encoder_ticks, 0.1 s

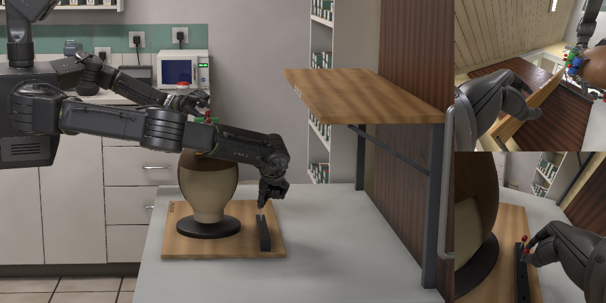R joints 85 37 -105 57 137 -52 -40, 622 -189 91, -25 24 -94, 70 72 0, 2, tips 13 28 105, 13 50 106, 5 37 60, -8 34 54, -18 33 48. L joints 98 59 -123 86 44 59 27, 576 187 266, 52 -78 -35, 11 47 -87, 21, tips 12 -16 105, 12 -62 105, 6 -37 62, -8 -34 56, -18 -33 50. Torso joints 694. Camera 17 -1945 661, 27 93 -23, 96 -28 0
3020,2474,853,2700,3612,1460,1598,2,13,28,105,13,50,106,5,37,60,-8,34,54,-18,33,48,3162,2715,651,3028,2550,2714,2356,21,12,-16,105,12,-62,105,6,-37,62,-8,-34,56,-18,-33,50,694

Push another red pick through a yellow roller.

3052,2495,853,2735,3602,1448,1628,0,13,32,104,14,46,105,5,37,60,-8,34,53,-18,33,48,3162,2715,651,3029,2550,2714,2356,21,12,-16,105,12,-62,105,6,-37,62,-8,-34,56,-18,-33,51,694
